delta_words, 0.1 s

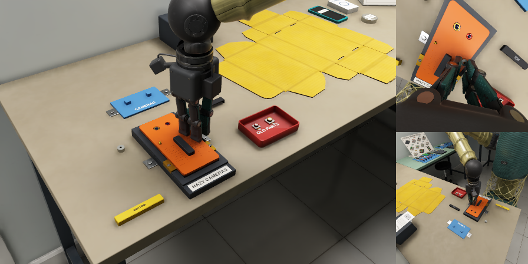R -1 488 600, 0 100 0, 60 0 80, 14. Base. Camera 536, 1 64 77, 100 -1 0

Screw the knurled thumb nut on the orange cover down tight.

R left 2 up 1 near 2 cw 9 close 5 B500500500
